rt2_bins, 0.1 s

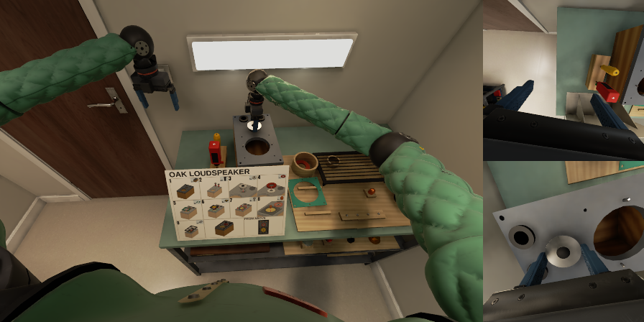R 835 47 196, 0 1 -100, -97 -23 -1, 65. L 705 392 355, 0 0 -100, 0 -100 0, 110. Base. Camera 142 15 780, 62 8 -78, 13 -99 0

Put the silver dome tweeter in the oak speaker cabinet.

0 128 128 126 128 128 128 128 128 128 128 128 128 128 0 128 128 128
